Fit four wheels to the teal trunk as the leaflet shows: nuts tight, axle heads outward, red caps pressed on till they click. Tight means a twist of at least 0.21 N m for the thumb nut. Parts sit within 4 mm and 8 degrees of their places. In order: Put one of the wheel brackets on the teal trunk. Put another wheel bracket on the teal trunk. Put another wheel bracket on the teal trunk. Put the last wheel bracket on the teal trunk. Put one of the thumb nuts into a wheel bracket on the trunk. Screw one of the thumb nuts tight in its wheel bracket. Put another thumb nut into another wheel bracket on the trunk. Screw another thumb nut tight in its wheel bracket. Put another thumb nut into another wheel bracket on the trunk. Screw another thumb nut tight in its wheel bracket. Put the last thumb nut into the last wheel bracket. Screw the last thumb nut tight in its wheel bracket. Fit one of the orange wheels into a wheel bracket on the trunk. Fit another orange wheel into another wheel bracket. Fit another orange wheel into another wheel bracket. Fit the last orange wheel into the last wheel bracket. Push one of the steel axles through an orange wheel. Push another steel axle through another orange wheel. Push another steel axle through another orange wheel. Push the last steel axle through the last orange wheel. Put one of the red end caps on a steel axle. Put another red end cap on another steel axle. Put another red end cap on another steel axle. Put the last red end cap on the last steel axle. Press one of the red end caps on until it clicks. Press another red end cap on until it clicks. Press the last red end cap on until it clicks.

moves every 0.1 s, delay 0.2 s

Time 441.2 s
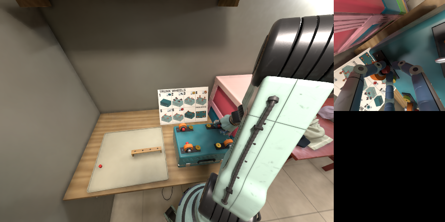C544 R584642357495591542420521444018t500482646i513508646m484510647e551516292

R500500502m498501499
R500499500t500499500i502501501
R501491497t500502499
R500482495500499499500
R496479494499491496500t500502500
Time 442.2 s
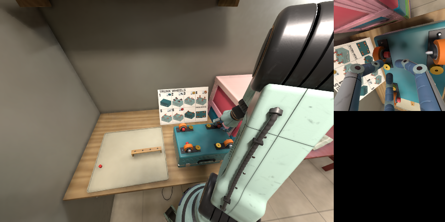C544 R581631354493592538441527424030t500477647i520512647m480512646e544513283

R470492492497455491500
R468493492497454493500
R466494492498454495500
R464495491499454497500
R462497490500454499500
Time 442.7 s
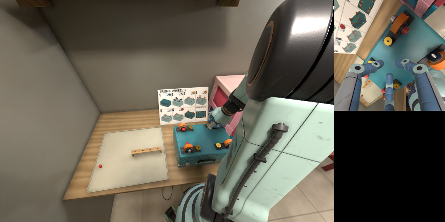C544 R563626349485596522533526409030t500477647i520512647m480512646e539512277

R461498491500454501500
R459499491500454502500
R458501490501455504500
R456502490502456507500
R454503490503455509500
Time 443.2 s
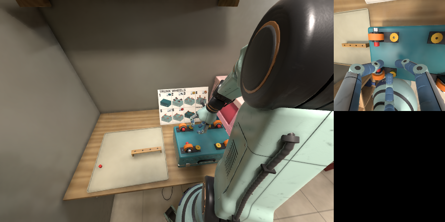C544 R541625343475597503592524469030t500477647i520512647m480512646e536511275

R453504490503456511500
R451506489503457513500
R450508489504458514500
R448509489505459516500
R448510490505462518500
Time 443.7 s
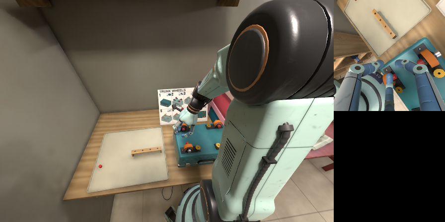C544 R515627336465592482578539549030t500477647i520512647m480512646e535512280

R449511490505465519500
R449512490505468519500
R449514490506470519500
R450515490506473520500
R450516490505475520500
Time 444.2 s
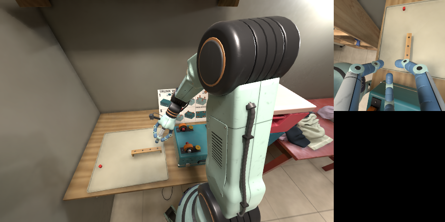C544 R489632330457583465520547586030t500477647i520512647m480512646e528517293

R449517491505476520500
R450519491505478520500
R450521491505480521500
R451521492505482520500
R452522492506484520500
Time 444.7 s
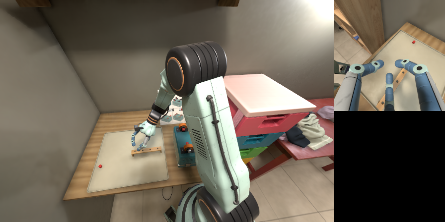C544 R461640324451571449460534585030t500477647i520512647m480512646e515528307

R452523492506485520500
R452524493506486519500
R453526493505487519500
R453528493506488519500
R454529494506489519500
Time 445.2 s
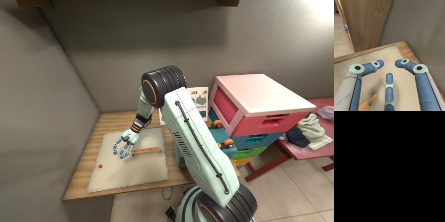C544 R432653318446557437424501565030t500477647i520512647m480512646e498544317

R455529494506490518500
R456530495506492517500
R459531495506493516500
R464529496506494514500
R474524499504497510500
